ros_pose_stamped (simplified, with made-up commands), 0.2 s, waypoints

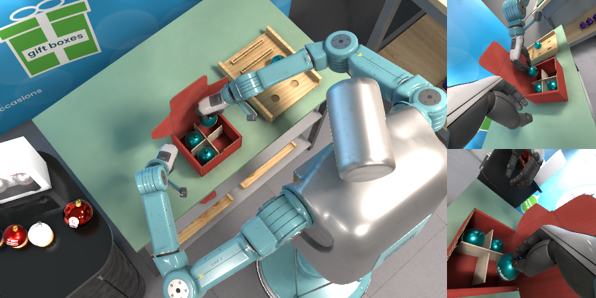R 519 132 139, 17 1 -99, 44 89 9, 1, tips 16 37 124, 24 51 126, 6 54 125. L 434 335 196, 9 1 -100, -66 75 -5, 18, tips 15 -31 125, 21 -63 125, 4 -64 125. Base. Camera -113 542 1736, 30 -22 -93, -60 -80 0
right_pose: {position: {x: 0.5185, y: 0.1322, z: 0.1393}, orientation: {x: 0.232, y: 0.969, z: 0.026, w: 0.082}}
right_gripper: {position: 0.0011}
right_thumb: {thumb_x: 0.0156, thumb_y: 0.0367, thumb_z: 0.1241}
right_index: {index_x: 0.0240, index_y: 0.0513, index_z: 0.1259}
right_middle: {middle_x: 0.0057, middle_y: 0.0542, middle_z: 0.1248}
left_pose: {position: {x: 0.4339, y: 0.3348, z: 0.1957}, orientation: {x: -0.353, y: 0.935, z: -0.013, w: 0.042}}
left_gripper: {position: 0.0178}
left_thumb: {thumb_x: 0.0150, thumb_y: -0.0307, thumb_z: 0.1248}
left_index: {index_x: 0.0210, index_y: -0.0632, index_z: 0.1253}
left_middle: {middle_x: 0.0043, middle_y: -0.0638, middle_z: 0.1251}
base: {forward: 0.0000, left: 0.0000, turn_left: 0.000}

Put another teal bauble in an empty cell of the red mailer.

right_pose: {position: {x: 0.5185, y: 0.1322, z: 0.1073}, orientation: {x: 0.231, y: 0.969, z: 0.027, w: 0.082}}
right_gripper: {position: 0.0000}
right_thumb: {thumb_x: 0.0170, thumb_y: 0.0430, thumb_z: 0.1221}
right_index: {index_x: 0.0222, index_y: 0.0469, index_z: 0.1241}
right_middle: {middle_x: 0.0056, middle_y: 0.0502, middle_z: 0.1228}
left_pose: {position: {x: 0.4340, y: 0.3348, z: 0.1962}, orientation: {x: -0.353, y: 0.935, z: -0.013, w: 0.042}}
left_gripper: {position: 0.0181}
left_thumb: {thumb_x: 0.0151, thumb_y: -0.0308, thumb_z: 0.1249}
left_index: {index_x: 0.0209, index_y: -0.0639, index_z: 0.1259}
left_middle: {middle_x: 0.0042, middle_y: -0.0637, middle_z: 0.1251}
base: {forward: -0.0001, left: 0.0000, turn_left: 0.000}
